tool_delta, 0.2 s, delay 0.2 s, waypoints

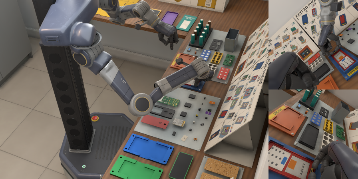R 231 1218 1306, -11 99 8, 50 -1 87, 2, tips 18 33 106, 18 58 108, 7 43 68, -10 41 61, -22 40 55. L 115 1116 1463, 27 95 -16, -81 32 50, 0, tips 21 -44 80, 18 -48 124, 6 -44 74, -10 -40 66, -22 -38 59. Base. Camera 1992, -4 69 72, 100 6 0

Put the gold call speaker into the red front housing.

R499499499500500499498t501501499i500497499m500500500r500500500l501499501 L500500500501501499500t500500500i499499500m500500501r500500501l500500500 B500500500
